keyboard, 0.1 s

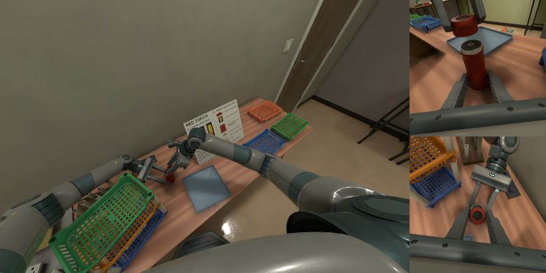R -180 635 344, -57 82 -7, -11 1 99, 41. L -201 756 342, 87 47 -13, -15 0 -99, 48. Base. Camera 775, 0 75 66, 100 0 0

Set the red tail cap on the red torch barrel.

R> a5 f3 s1 x10 L> x10
